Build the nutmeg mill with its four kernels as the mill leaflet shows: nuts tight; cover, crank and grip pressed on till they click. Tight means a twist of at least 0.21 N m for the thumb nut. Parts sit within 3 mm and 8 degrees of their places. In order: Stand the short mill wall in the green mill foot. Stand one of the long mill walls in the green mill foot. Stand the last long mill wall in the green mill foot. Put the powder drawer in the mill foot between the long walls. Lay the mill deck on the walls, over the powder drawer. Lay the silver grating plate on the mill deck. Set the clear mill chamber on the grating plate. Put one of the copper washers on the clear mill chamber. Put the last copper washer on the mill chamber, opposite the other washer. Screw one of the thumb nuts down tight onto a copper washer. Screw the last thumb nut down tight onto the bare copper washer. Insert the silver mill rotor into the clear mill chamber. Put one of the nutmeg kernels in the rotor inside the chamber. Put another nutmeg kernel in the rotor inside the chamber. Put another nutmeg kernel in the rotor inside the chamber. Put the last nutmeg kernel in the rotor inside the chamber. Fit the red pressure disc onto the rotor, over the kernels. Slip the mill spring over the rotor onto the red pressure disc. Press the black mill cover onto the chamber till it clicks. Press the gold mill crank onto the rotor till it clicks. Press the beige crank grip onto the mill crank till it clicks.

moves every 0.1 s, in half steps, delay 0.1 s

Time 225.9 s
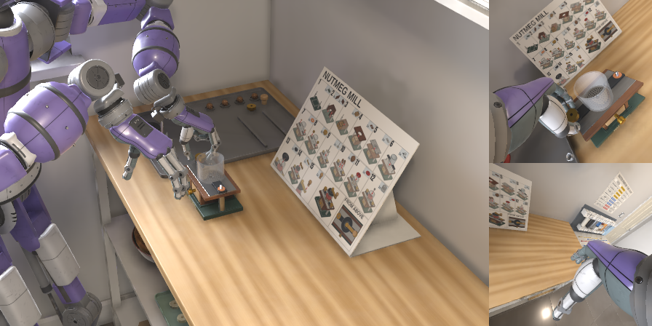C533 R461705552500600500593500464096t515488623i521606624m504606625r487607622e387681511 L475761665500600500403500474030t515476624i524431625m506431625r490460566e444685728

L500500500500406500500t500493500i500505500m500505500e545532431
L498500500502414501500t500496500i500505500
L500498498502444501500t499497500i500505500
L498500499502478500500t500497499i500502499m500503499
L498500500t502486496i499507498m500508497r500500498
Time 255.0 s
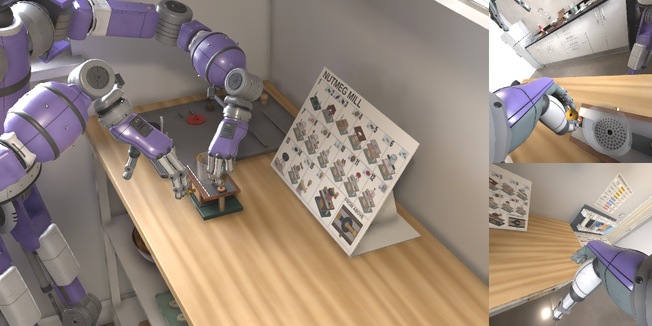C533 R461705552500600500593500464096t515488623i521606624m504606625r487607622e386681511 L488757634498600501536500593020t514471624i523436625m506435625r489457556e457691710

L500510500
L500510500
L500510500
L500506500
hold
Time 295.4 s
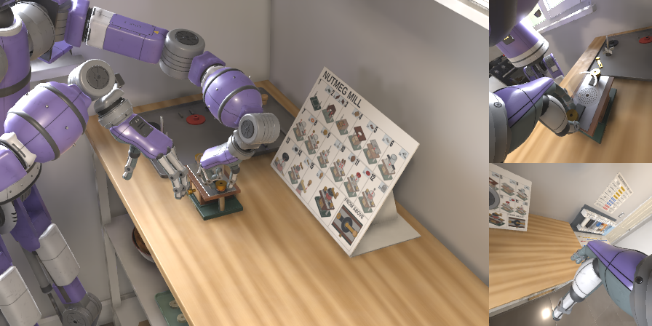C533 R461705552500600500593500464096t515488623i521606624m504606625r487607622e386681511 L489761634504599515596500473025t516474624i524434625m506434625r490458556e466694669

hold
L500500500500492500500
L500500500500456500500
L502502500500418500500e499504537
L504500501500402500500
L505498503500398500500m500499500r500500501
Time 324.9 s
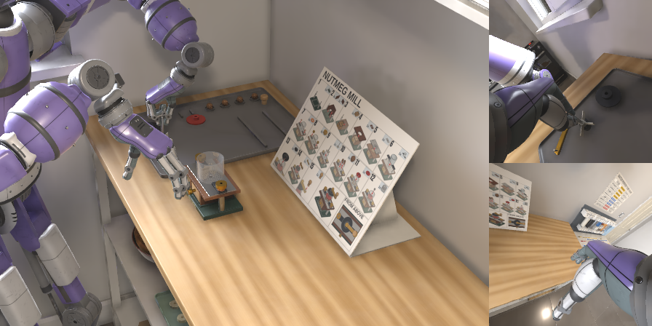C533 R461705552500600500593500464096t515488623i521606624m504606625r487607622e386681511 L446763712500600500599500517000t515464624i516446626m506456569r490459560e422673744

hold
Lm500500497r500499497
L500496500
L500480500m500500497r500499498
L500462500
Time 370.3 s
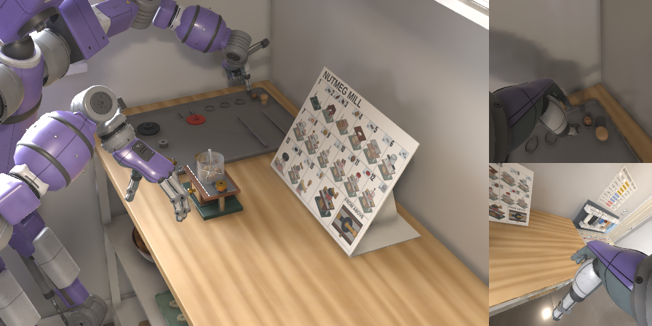C533 R461718552500600500593500464096t515488623i521606624m504606625r487607622e391697507 L503769779528595513543500410020t515477624i515429625m506457574r490459566e433691739

hold
hold
hold
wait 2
L517514510
L533528519502500501500
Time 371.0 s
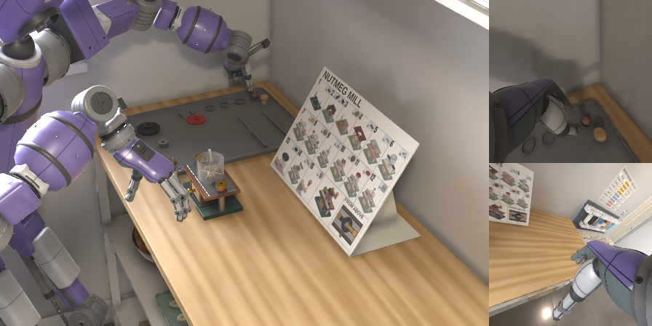C533 R461718552500600500593500464096t515488623i521606624m504606625r487607622e391696507 L504769779528595513543499410020t515477624i515429625m506457574r490459566e435694738

L530534513
L518530506t500498500i500503500
L507526502t500493500i500509500
L502524500t500489500i501511500
L501516498t501496499i501505499r500500499
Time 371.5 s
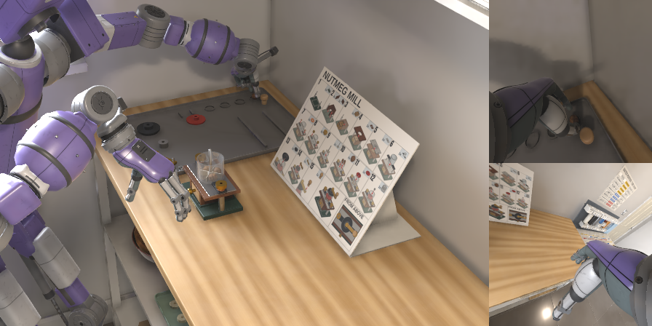C533 R461718552500600500593500464096t515488623i521606624m504606625r487607622e391697507 L510777782528595513543500410013t515473624i515434626m506457574r490459566e440704733

L503506495t500501500i500502500r500501500
L503504495t500497499i500505499
Lt500495499i501507498m500500497r500500497
Lt500496499i501505499r500500497
Lt500496499m500500497r500500497
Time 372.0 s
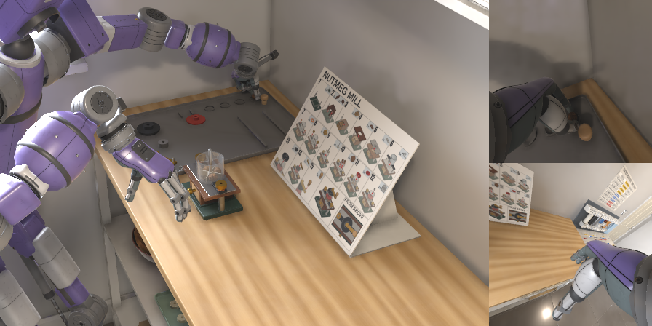C533 R461718552500600500593500464096t515488623i521606624m504606625r487607622e391697507 L510778781528595514543501410009t515471624i515438625m506456573r490460565e440705733

Lm500500497r500499498
hold
Lt500496499i500505498m500500498r500499498
Lt500495499i500506498m500500498
Lr500499498
Lm500500498
L500500500
L500488500
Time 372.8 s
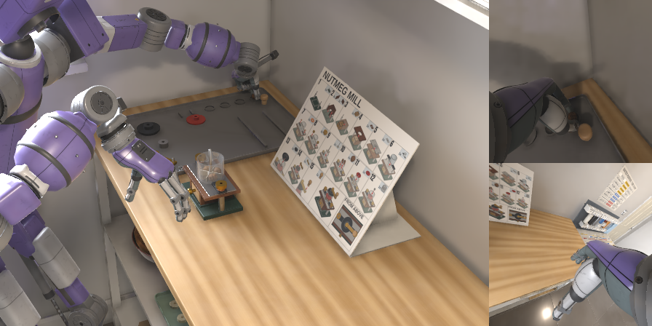C533 R461718552500600500593500464096t515488623i521606624m504606625r487607622e391697507 L510779781528595514543501410009t515471624i515438625m507456567r490458559e440705733

L500474500
L500464500t500497499i501504499
L500462500m500500501r500501501
L500476500
L500490502
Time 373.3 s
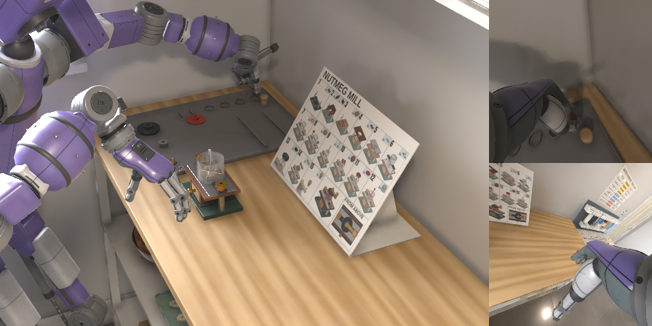C533 R461718552500600500593500464096t515488623i521606624m504606625r487607622e391697507 L510771781528595514543501410009t515471624i516438625m507456567r490459560e438700735

hold
hold
L500468500
L498436500
L498428500
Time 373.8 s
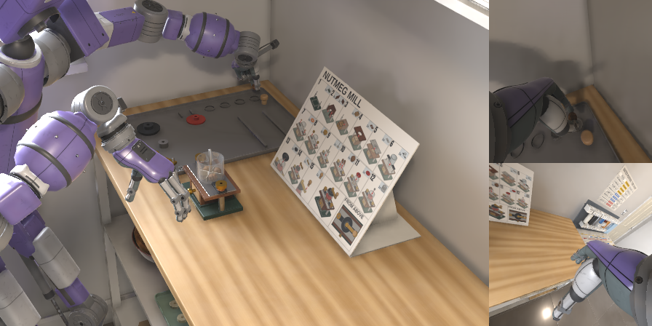C533 R461718552500600500593500464096t515488623i521606624m504606625r487607622e391697507 L510766781528595514543501410009t515471624i516438625m507456567r490459560e437696737

L500442500
L500464502
L500488500
hold
hold
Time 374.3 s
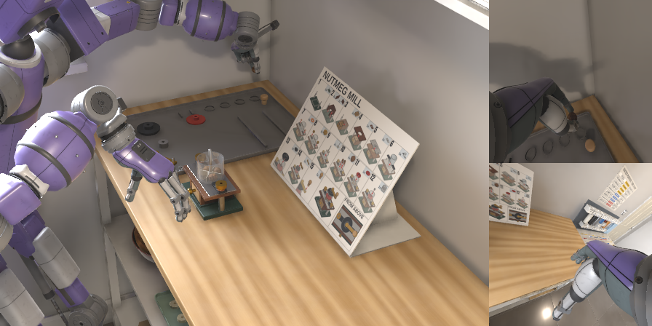C533 R461718552500600500593500464096t515488623i521606624m504606625r487607622e391697507 L510756781528595514543501410009t515471624i516438625m507456567r490459560e435692738

hold
B499497500
B497491500
B495485500
B493479501
B492474501
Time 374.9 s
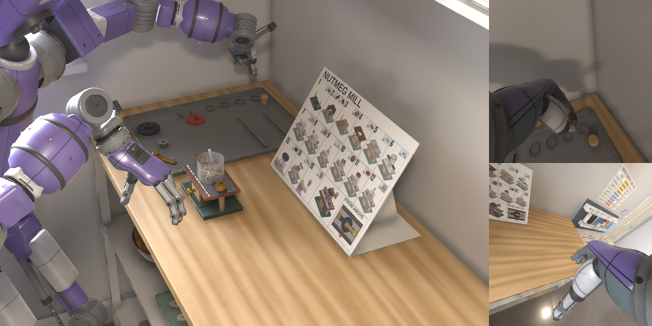C533 R457718548500600500593500464096t515488623i521606624m504606625r487607622e388697503 L506756777528595514543500410009t515471624i516438625m507456567r490459560e431692733

B491470501
B490467500
B489465500
B489466501
B489466501
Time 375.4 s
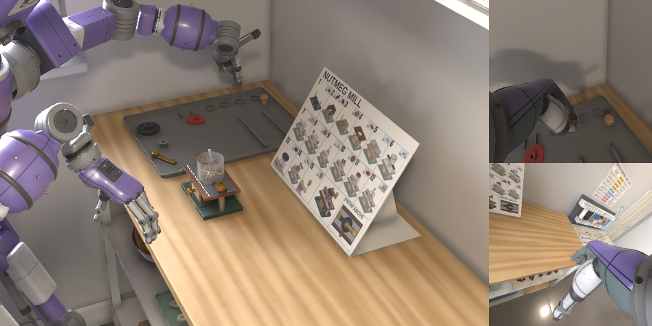C533 R445718533500600500593500464096t515488623i521606624m504606625r487607622e376697488 L494756762528595514543501410009t515471624i516438625m507456567r490459560e420692719

B490468501
B491471500
B492475500
B494480500
B496486501
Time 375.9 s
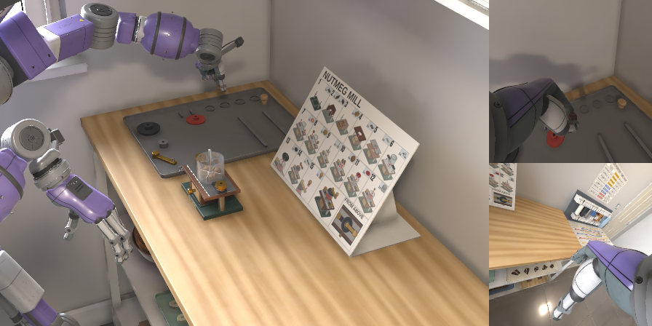C533 R436718521500600500594500465096t515488623i521606624m504606625r487607622e368697477 L484755751528595514543501410009t515471624i516438625m507456567r490459560e411692708

B497492500
hold
hold
hold
hold
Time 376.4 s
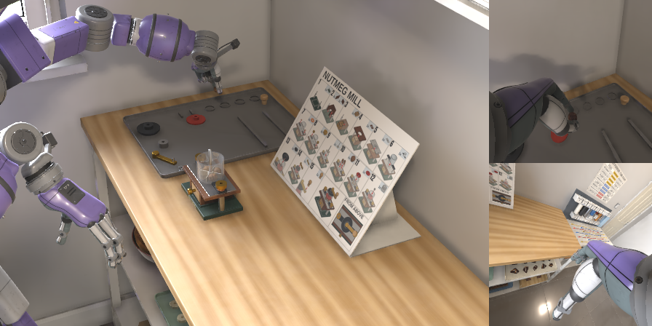C533 R435718520500600500594500465096t515488623i521606624m504606625r487607622e365697474 L483756749528595514543501410009t515471624i516438625m507456567r490459560e408692705

hold
hold
hold
L490494476500514500500
L479488447500528500500
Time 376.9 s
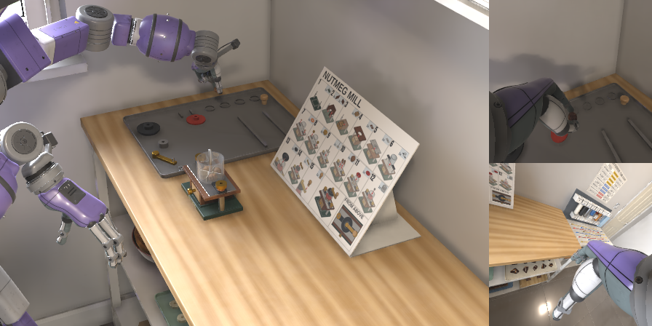C533 R435718519500600500594500465096t515488623i521606624m504606625r487607622e365697474 L483756748528595513542500409009t515471624i516438625m507456567r490459560e408692705

L466482422500542500500
L460480405500552500500
L458482395498560500500
L460482395497562503500
L465482397497564503500t501495500i500505499
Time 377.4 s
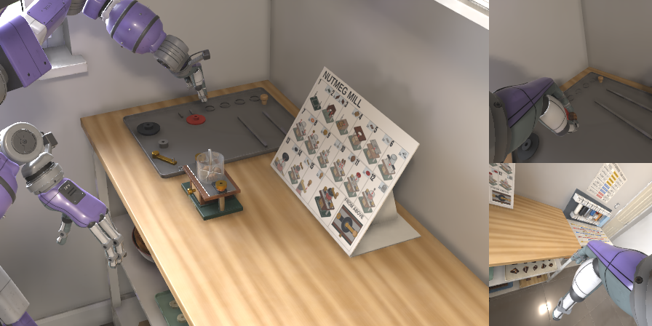C533 R434718519500600500594500465096t515488623i521606624m504606625r487607622e365697474 L473751724531595501498501400009t515471624i516438625m507456567r490459560e395669709

L470482400498564500500t501495499
L473484406498564500500r500499499
L478486411498564500500t501494499i501506498m500500499
L484486417498564500500t500495499
L489488422498564500500
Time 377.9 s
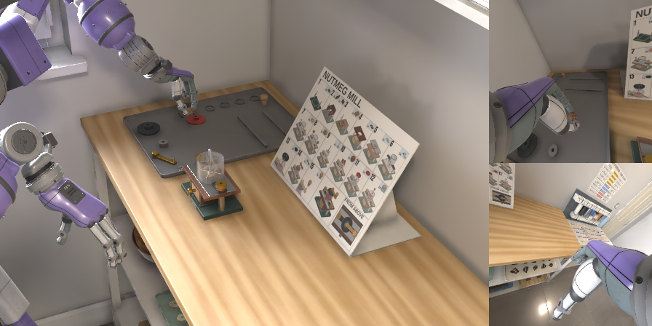C533 R434718519500600500594500465096t515488623i521606624m504606625r487607622e365697474 L466746696525595482438501421009t516471624i516439625m507456566r490458559e384654707

L494488425498564500500
L497490431498564500500
L502492440500564500500
L504492450500566500500
L508494457498566500500
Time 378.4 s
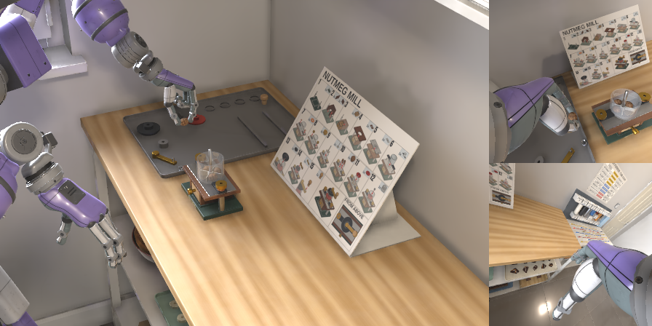C533 R434718519500600500594500465096t515488623i521606624m504606625r487607622e365697474 L465744678509595471404500470009t516471624i516439625m507456566r490458559e385648703

L509496463498562500500
L512496464500562500500
L514496466500562500500
L518498465498564500500
L521498460498564500500
